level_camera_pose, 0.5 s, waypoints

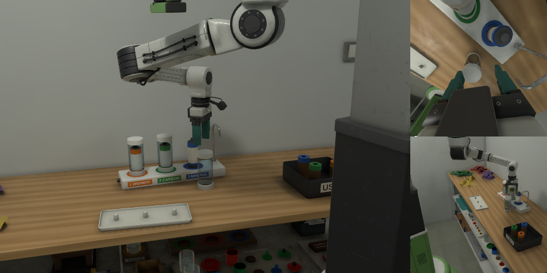R -20 436 1449, 0 100 1, 36 -1 93, 72. Base. Camera 613, 0 28 96, 100 2 0
R495609612500600501536499593072 B500500500

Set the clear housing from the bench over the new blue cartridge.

R498610605500600500536500593072
